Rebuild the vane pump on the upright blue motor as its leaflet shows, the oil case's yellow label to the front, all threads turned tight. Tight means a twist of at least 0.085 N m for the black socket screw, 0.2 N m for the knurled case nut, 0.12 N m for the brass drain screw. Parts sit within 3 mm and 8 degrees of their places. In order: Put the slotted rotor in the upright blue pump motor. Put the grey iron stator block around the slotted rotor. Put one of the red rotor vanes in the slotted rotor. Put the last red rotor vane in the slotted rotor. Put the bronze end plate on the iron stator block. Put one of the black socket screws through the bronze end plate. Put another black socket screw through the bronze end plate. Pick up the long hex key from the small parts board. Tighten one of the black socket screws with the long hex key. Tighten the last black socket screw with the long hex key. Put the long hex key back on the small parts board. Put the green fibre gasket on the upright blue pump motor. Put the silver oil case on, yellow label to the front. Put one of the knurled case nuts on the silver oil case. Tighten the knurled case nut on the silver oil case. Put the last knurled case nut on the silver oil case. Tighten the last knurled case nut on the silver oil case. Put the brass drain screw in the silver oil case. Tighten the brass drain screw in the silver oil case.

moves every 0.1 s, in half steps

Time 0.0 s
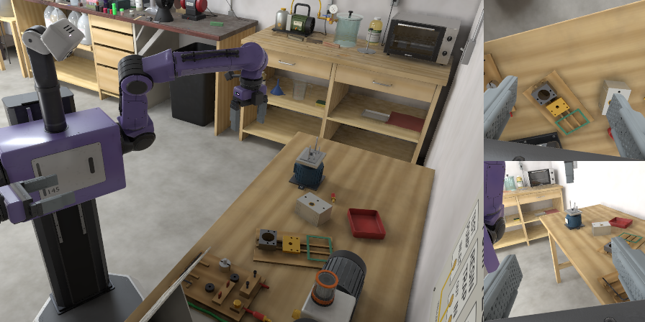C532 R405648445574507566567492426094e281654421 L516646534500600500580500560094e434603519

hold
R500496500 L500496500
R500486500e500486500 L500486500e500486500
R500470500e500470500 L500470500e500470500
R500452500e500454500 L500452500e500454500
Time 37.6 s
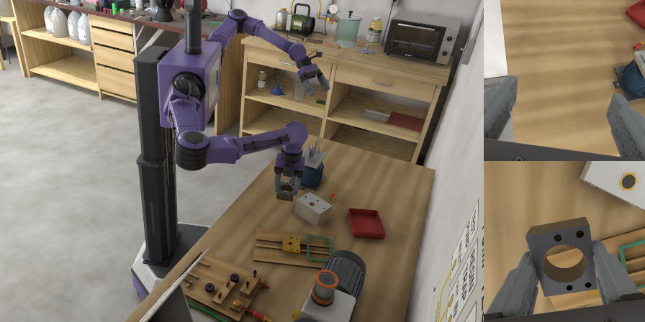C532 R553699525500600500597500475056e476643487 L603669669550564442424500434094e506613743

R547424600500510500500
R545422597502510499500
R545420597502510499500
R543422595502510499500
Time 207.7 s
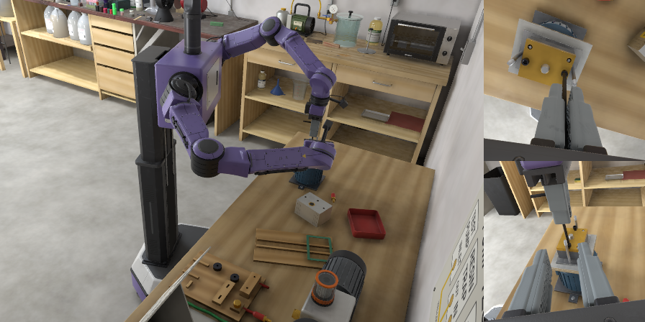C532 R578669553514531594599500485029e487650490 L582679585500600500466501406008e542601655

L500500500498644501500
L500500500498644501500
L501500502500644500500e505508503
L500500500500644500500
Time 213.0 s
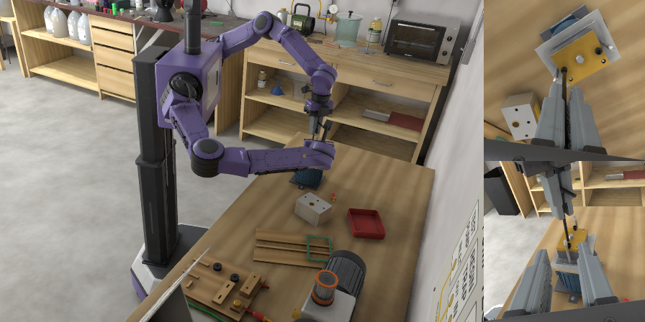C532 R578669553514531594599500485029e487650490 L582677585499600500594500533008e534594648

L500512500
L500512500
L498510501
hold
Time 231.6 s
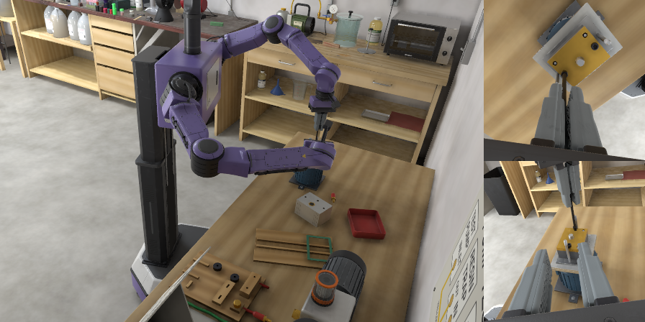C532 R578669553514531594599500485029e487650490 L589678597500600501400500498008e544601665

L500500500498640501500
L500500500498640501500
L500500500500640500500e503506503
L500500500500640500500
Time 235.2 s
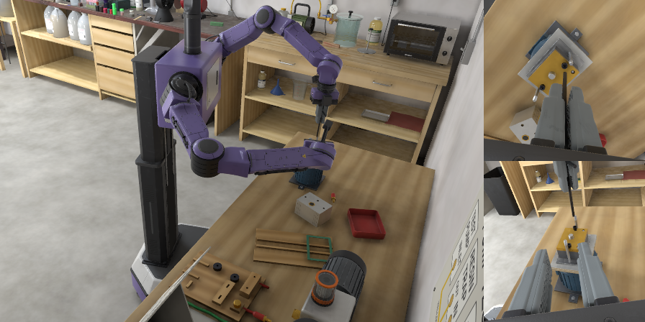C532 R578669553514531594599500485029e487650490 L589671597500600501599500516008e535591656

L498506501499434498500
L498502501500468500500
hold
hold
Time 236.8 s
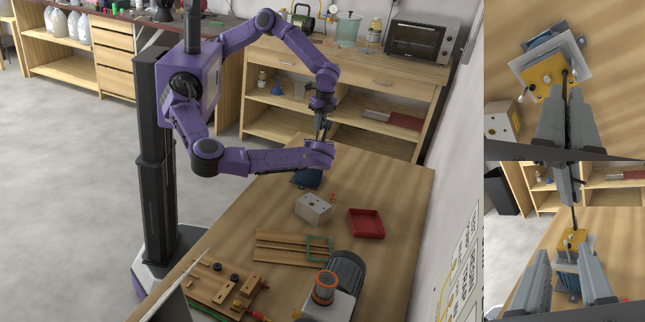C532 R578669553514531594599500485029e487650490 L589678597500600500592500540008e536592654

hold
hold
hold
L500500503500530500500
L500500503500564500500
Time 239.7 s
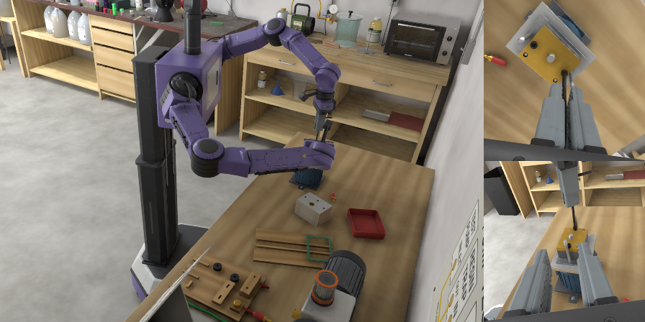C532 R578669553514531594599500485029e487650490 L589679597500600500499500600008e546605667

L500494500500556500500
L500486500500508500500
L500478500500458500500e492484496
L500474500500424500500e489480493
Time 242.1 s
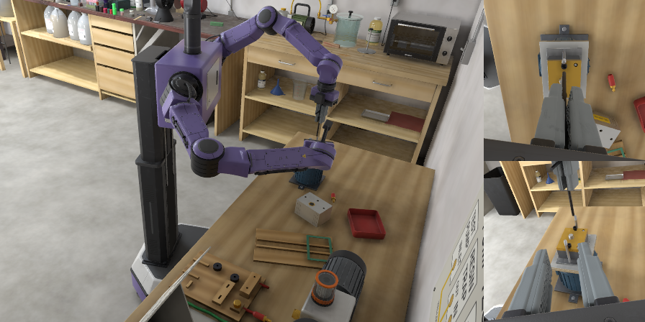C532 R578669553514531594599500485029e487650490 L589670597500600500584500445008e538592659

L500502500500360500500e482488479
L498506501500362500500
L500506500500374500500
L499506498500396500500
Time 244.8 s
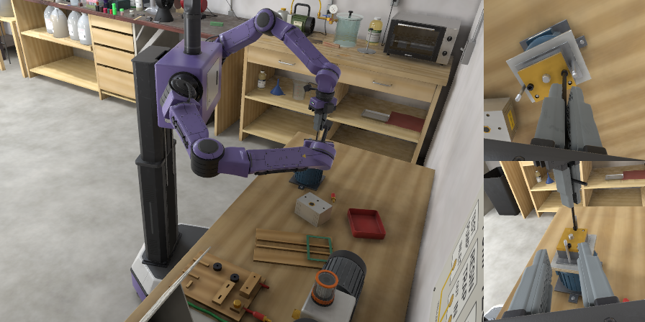C532 R578669553514531594599500485029e487650490 L589679597500600500589500545008e536593654

L500500500500528500500
L500500500500560500500
L498500501500596500500
L500500503500618500500e513508518
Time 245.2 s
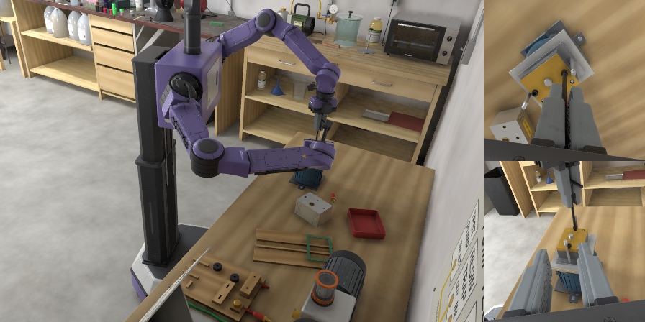C532 R578669553514531594599500485029e487650490 L589679597500600501598500517008e537593655

L500500503500630500500
L501500502498634501500
L500500500500634500500
L500500500500634500500e513512515
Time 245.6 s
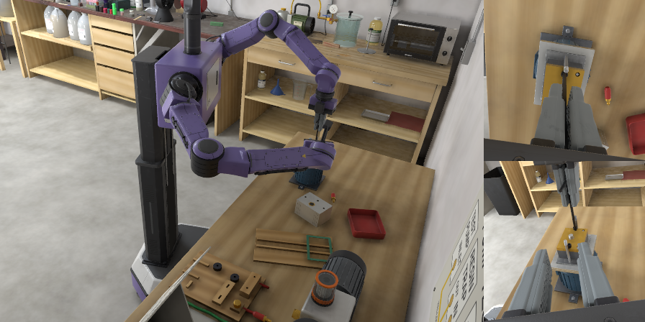C532 R578669553514531594599500485029e487650490 L589679597500600501587501451008e540596659

L500500500500634500500
L500500500498634501500
L500500500498634501500
L500500500498634501500e509510511
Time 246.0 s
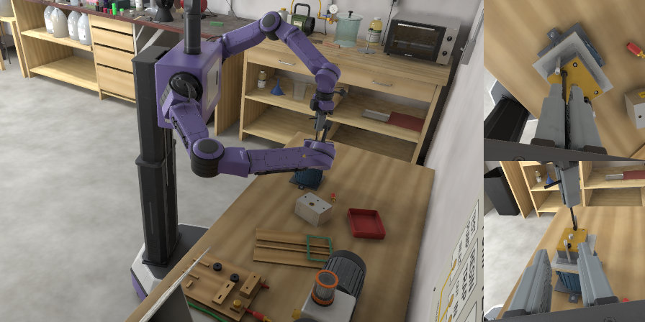C532 R578669553514531594599500485029e487650490 L589679597500600500524500403008e542598662

L498500501500634500500
L500500500500634500500
L500500500500634500500
L500500500500634500500
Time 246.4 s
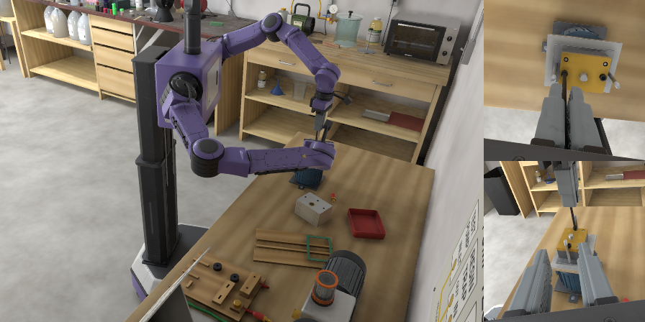C532 R578669553514531594599500485029e487650490 L589679597500600501438500421008e543600663

L500500500498634501500
L500500500498634501500e505508506
L500500500498634501500
L498500501500634500500
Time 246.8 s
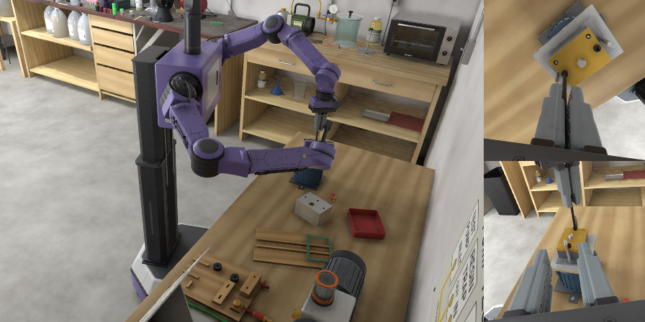C532 R578669553514531594599500485029e487650490 L589679597500600500401500490008e544601665

L498500501500634500500
L500500500500634500500
L500500500501634502500
L500500500500634500500
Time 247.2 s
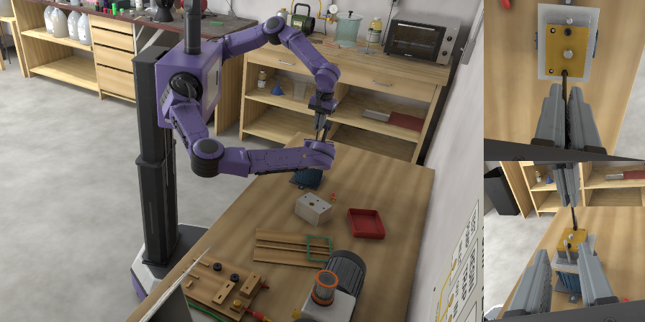C532 R578669553514531594599500485029e487650490 L589679597500600500424500565008e545603666

L500500500500634500500e503504503
L500500500498632501500
L500500500500618503500
L500498500501598502500
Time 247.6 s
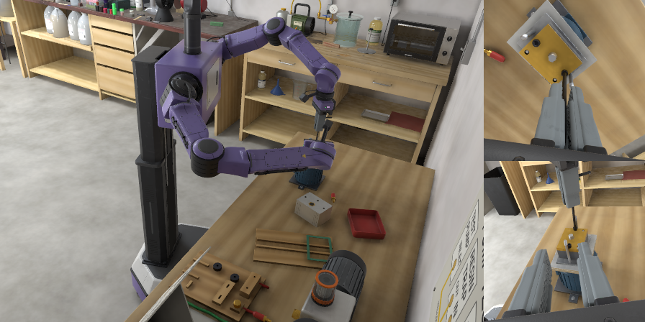C532 R578669553514531594599500485029e487650490 L589679597500600500492500600008e546604667

L500494500500552500500
L498486501500504500500
L498478501499456498500
L498474501502424499500
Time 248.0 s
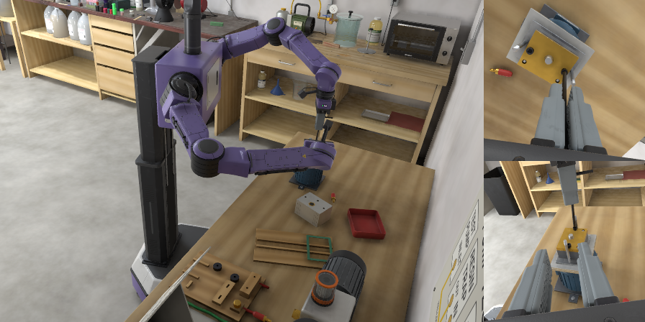C532 R578669553514531594599500485029e487650490 L589677597500600500506500600008e546604667

L500474500502396499500e489480493
L500474500500376500500e488478492
L500474500500364500500
L500474500499360498500
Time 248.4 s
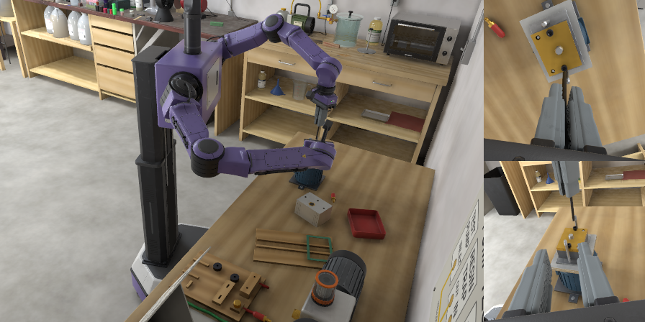C532 R578669553514531594599500485029e487650490 L589673597500600500450499587008e544600666

L500480500500360500500
L500490500499358498500
L500498500500358500500
L500500500502358499500e491486489
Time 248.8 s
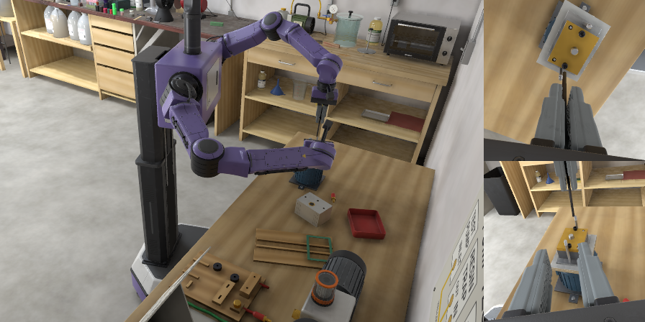C532 R578669553514531594599500485029e487650490 L589670597500600500400500509008e543599665

L498500501502360499500
L500498500502360499500
L498500501499360498500
L500500500499358498500e488488489
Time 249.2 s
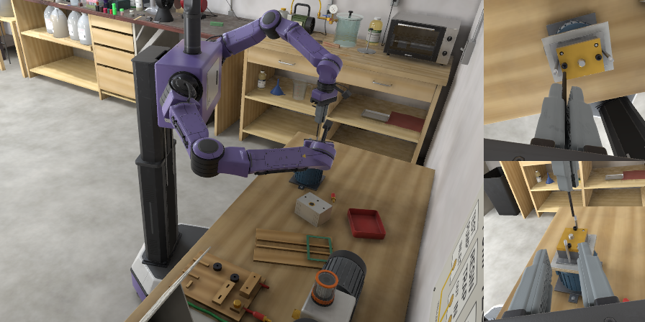C532 R578669553514531594599500485029e487650490 L589670597500600500427500432008e542596664

L500500500500358500500
L500498500500358500500
L500498500502358499500
L498500501502360499500
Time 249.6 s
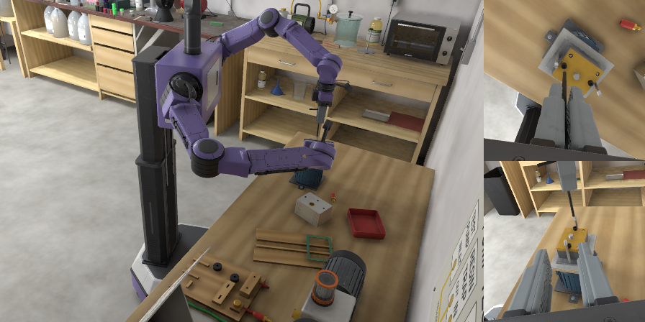C532 R578669553514531594599500485029e487651490 L589670597500600500504500400008e540594662

L498500501502360499500e486486483
L500500500500358500500
L500500500500358500500
L500498500500358500500e483486480
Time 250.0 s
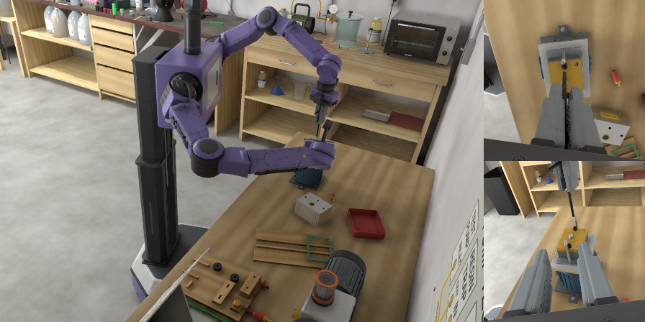C532 R578669553514531594599500485029e487650490 L589671597500600500578500437008e537592659

L500502500500360500500
L500504500502362499500
L500506500502376499500
L498506501500396500500
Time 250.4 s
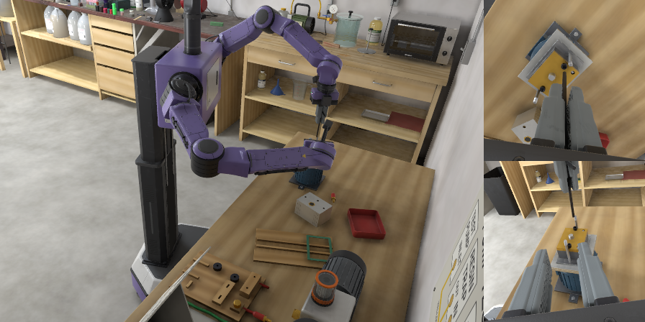C532 R578669553514531594599500485029e487650490 L589671597500600501599500514008e535590655

L498504501499434498500
L500502500499468498500
L501500502500490500500
hold
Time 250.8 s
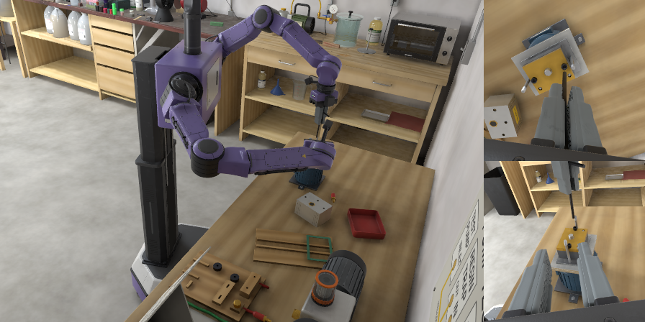C532 R578669553514531594599500485029e487650490 L589672597500600500591500542008e534590654

hold
L500506500500496500500
L497512500500492500500
L497520500
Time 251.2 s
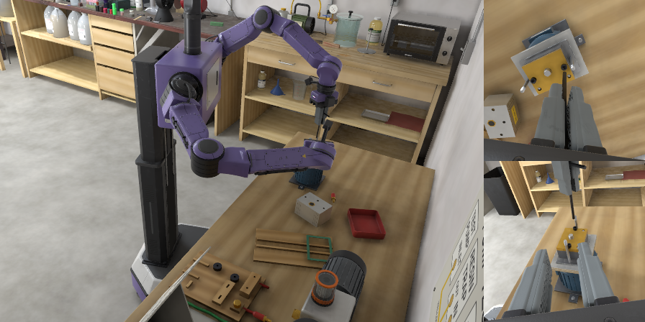C532 R578669553514531594599500485029e487650490 L589673597500600500590500544008e534590654

L500522500
L500522500
L500518500
L498516501
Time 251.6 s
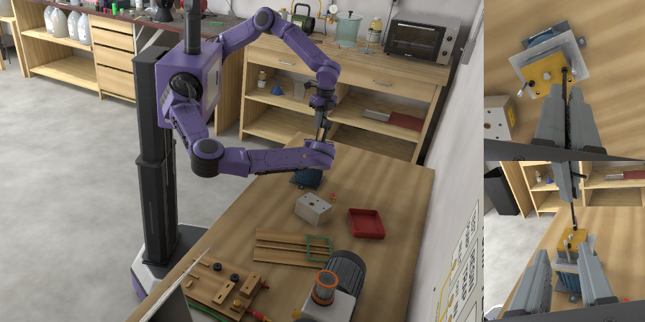C532 R578669553514531594599500485029e487650490 L589676597500600500589500546008e535591654

L500512500
L500512500
L500510500
hold
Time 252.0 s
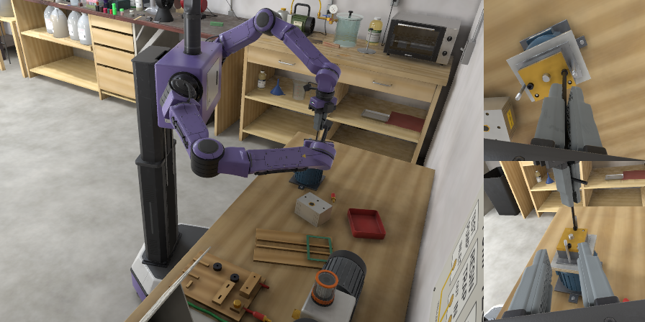C532 R578669553514531594599500485029e487650490 L589679597500600500589500546008e535592654

hold
hold
L498498501500530500500e500498500
L498500501500560500500
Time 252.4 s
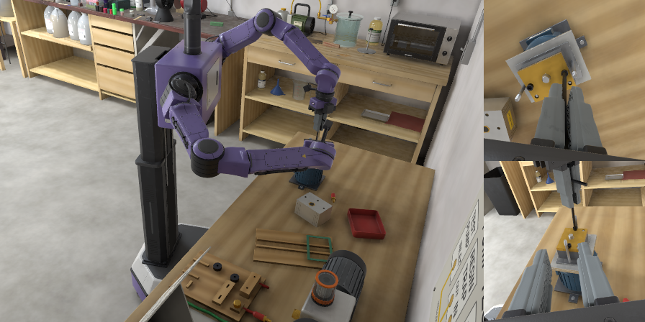C532 R578669553514531594599500485029e487650490 L589679597500600500590500543008e535592654

L498500501500596500500
L501500502500616500500
L501500502500630500500
L501500502500634500500
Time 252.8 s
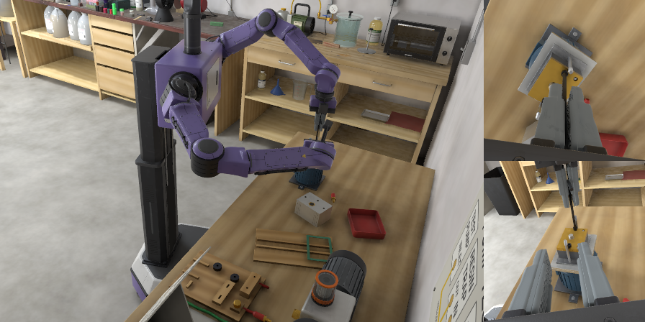C532 R578669553514531594599500485029e487650490 L589679597500600501600500490008e538594657

L500500500500634500500e514512517
L500500500498634501500
L500500500500634503500
L500500500498634501500
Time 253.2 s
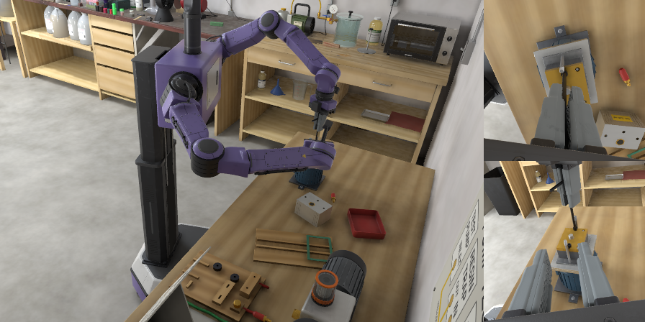C532 R578669553514531594599500485029e487650490 L589679597500600500561500421008e541596660

L500500500500634500500e509510511
L500500500500634500500
L498500501500634500500
L500500500500634500500
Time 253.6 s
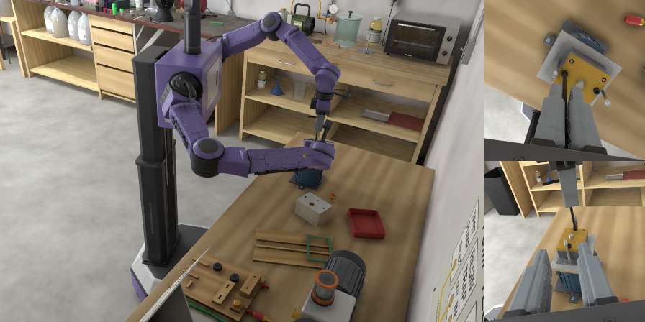C532 R578669553514531594599500485029e487650490 L589679597500600501485501401008e542598662

L500500500498636501500
L500500500498636501500e506510508
L498500501498634501500
L500500500500634500500
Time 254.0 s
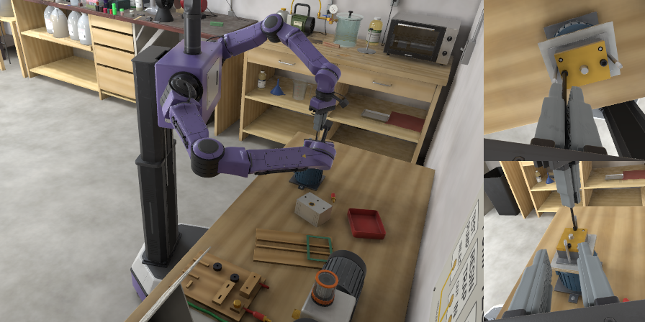C532 R578669553514531594599500485029e487650490 L589679597500600500413500451008e544600664

L500500500500634500500
L500500500500634500500
L500500500498634501500
L498500501498634501500
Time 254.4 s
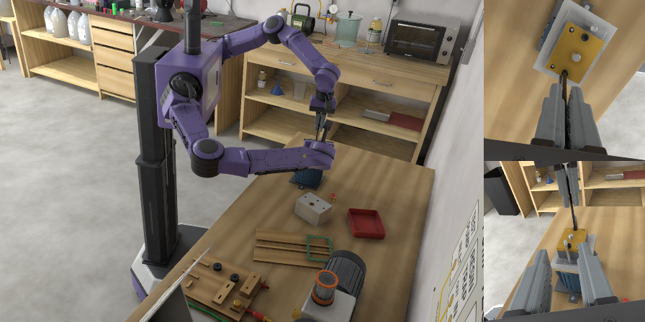C532 R578669553514531594599500485029e487650490 L589679597500600500404500529008e545602665

L500500500501636502500e503506503
L500500500500636500500
L500500500500634500500
L500500500500632500500
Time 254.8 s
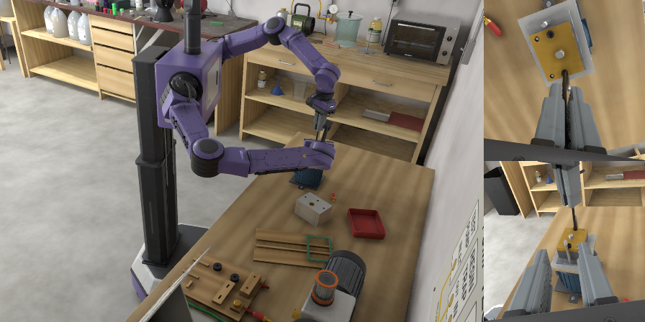C532 R578669553514531594599500485029e487650490 L589679597500600500447500585008e546604666

L498500501501618502500
L498500501501598502500
L500494500501552502500
L500486500500504500500
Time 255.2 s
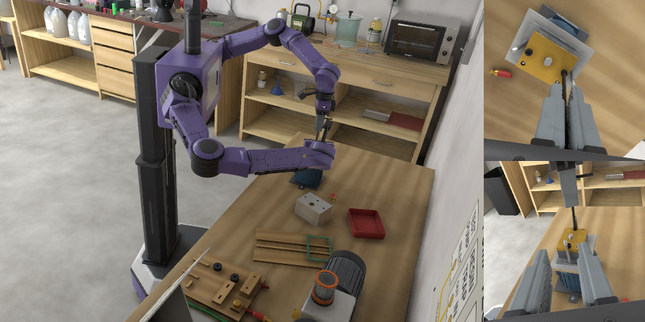C532 R578669553514531594599500485029e487650490 L589679597500600501515499599008e546605667

L500478500500456500500e492484496
L498474501499424498500e491478495
L498474501500396500500
L500472500500376500500
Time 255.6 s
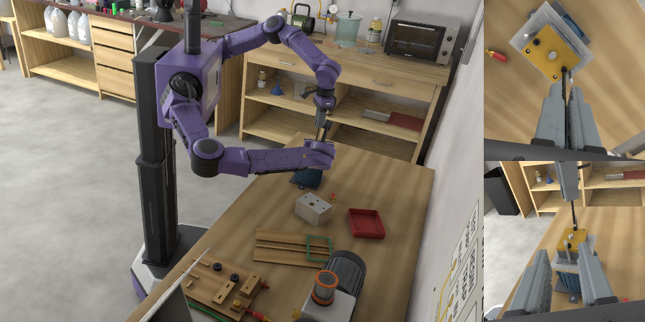C532 R578669553514531594599500485029e487650490 L589675597500600500478500598008e545602666

L500474500500364500500
L500474500502360499500
L500482500502358499500
L500490500500358497500e491484492
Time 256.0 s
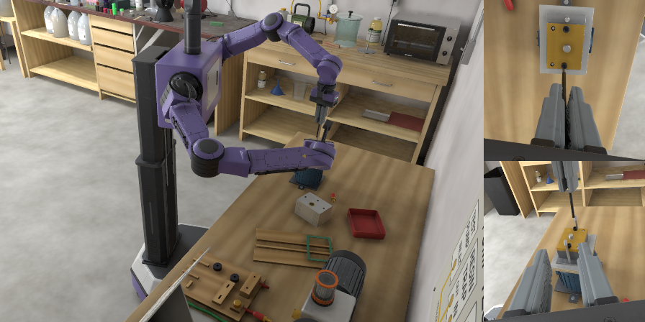C532 R578669553514531594599500485029e487650490 L589671597500600501413499550008e543599665

L500496500499360498500e491486492
L500500500499360498500
L498500501499360498500
L498500501502358499500
